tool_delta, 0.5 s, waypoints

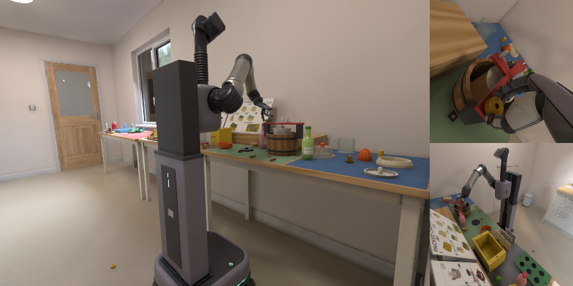R 326 53 1293, 0 100 0, 76 0 -66, 23, tips 12 20 104, 20 56 105, 5 55 105, -8 36 47. Base. Camera 998, -1 15 99, 100 3 0

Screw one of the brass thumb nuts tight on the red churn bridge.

R501499500500499500508t500495500i500505500m500505500r500499501 B500500500
